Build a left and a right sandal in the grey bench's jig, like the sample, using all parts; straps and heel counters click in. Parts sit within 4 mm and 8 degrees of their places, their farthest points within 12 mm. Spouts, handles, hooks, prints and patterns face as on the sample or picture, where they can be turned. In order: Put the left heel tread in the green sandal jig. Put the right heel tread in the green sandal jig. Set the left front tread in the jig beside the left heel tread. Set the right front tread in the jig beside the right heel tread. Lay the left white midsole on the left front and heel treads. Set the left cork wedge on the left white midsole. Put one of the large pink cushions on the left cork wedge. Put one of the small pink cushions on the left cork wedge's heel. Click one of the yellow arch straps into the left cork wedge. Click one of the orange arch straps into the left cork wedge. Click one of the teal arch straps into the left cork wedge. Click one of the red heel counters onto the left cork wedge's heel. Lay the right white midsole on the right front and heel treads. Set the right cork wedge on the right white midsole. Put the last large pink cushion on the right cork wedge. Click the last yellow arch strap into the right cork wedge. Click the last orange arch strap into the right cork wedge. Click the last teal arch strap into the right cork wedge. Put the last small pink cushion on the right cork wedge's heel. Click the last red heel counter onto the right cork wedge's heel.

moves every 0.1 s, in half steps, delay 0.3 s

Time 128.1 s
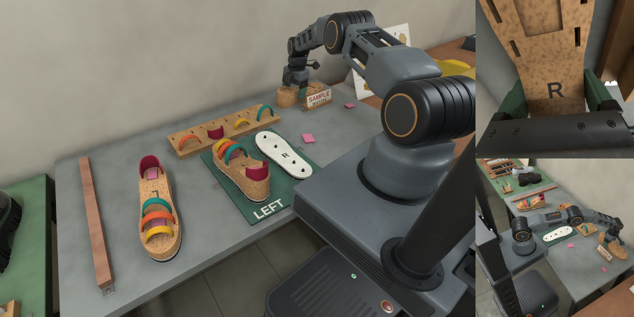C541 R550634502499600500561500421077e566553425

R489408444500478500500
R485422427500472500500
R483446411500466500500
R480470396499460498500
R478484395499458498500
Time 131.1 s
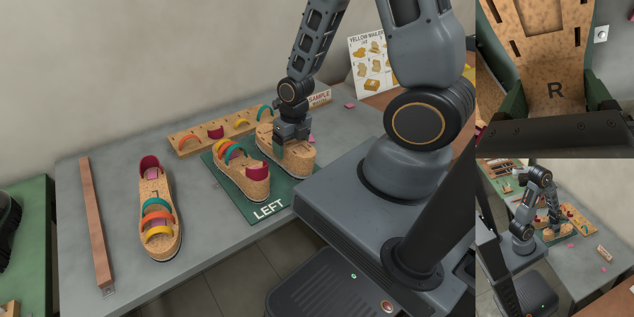C541 R531627398500600499586500551077e553497377

hold
R500502500500500500510
hold
hold
hold
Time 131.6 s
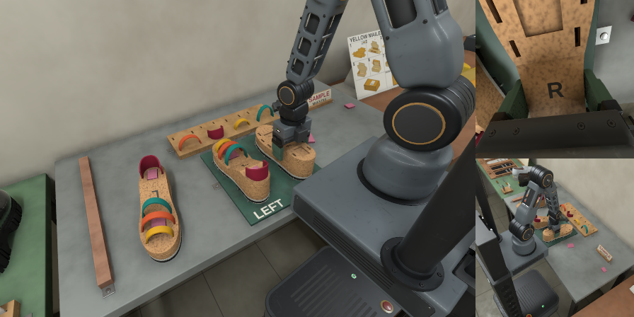C541 R531628398500600499586500551077e551498378

hold
hold
hold
hold
R500470500
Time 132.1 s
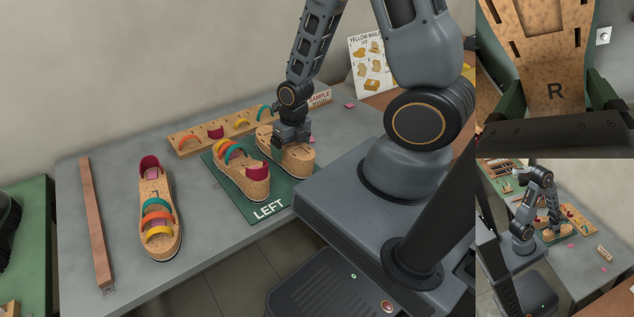C541 R531628398500600499586500551087e551499379

R502442503
R514430519500508500500
R529438541500516500462
R544462564500524500500
R555494576500530500500
R554522579500532500500
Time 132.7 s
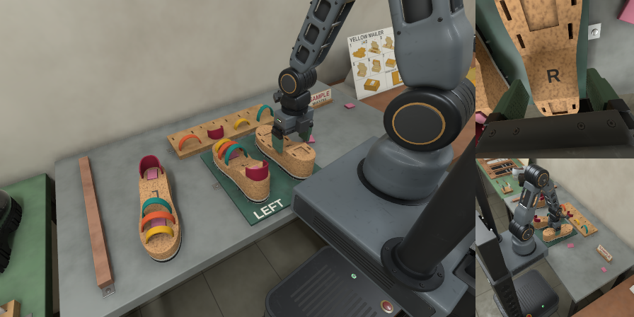C541 R532619400500600499587500549087e559493372

R552540576502530499500
R550552573502528499500
R549558568502526499500
R536558550502520499500
R522552531500514500500
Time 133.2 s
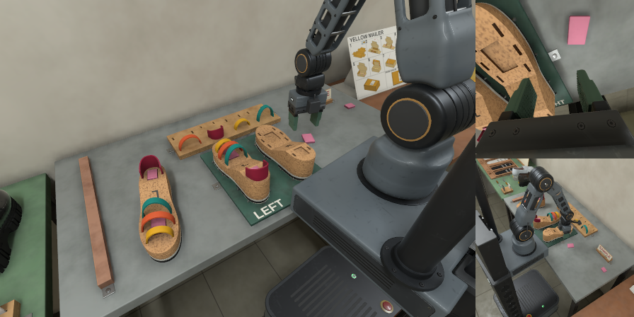C541 R546619421499600500597501523053e565497385

R509532513
hold
R500500500502500499500
hold
hold
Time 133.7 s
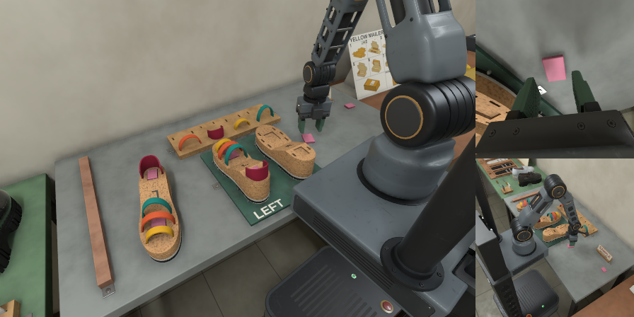C541 R552631430499600499599501510049e565504396

R500520500
R500538500
R500544500
R500538500
R500522500
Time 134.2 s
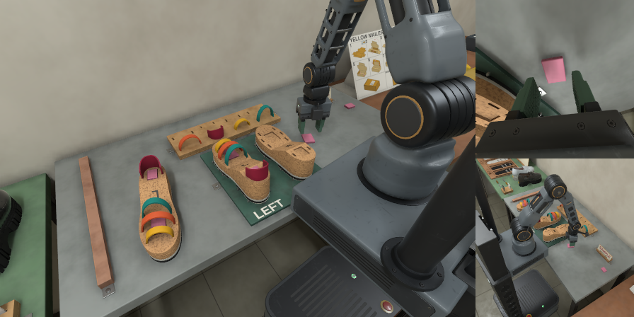C541 R552632430500600500599500510049e564505397

hold
R500500500
R500500500500498500482
hold
R500500500500500500500
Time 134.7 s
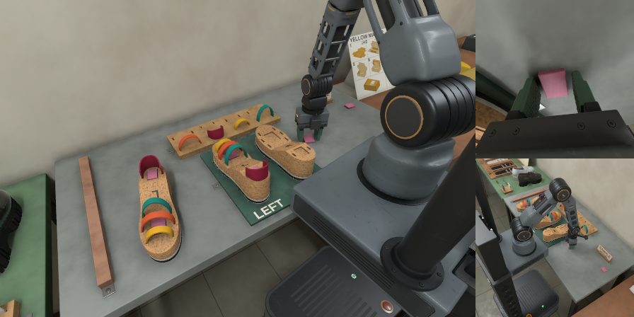C541 R552640430500600500599500510049e563510402

hold
hold
hold
hold
hold
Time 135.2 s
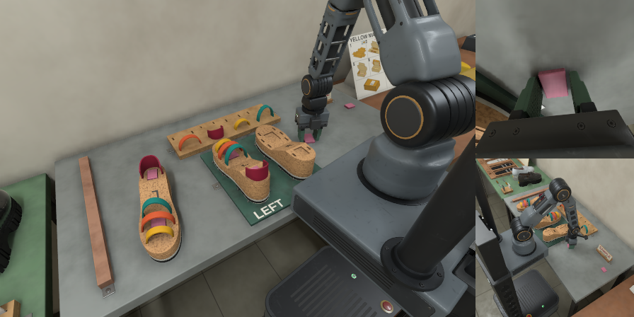C541 R552640430500600500599500511035e563510402

R490480497500496500500
R477458492500492500500
R458440486500486500500
R442434480500480500500
R432440477500476500500
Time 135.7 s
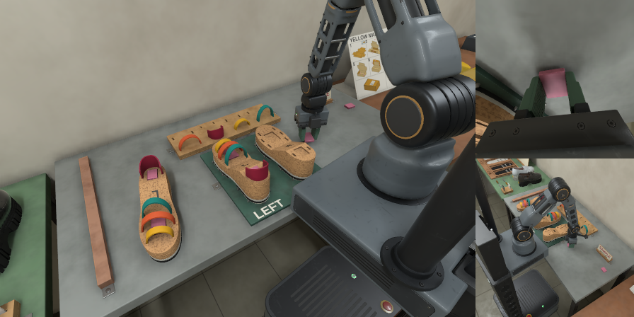C541 R551637430500600500599500513033e562509401

R425452475500474500500
R417476474498472501500
R413500472498472501500
R425510475500474500500
R443510479500480500500
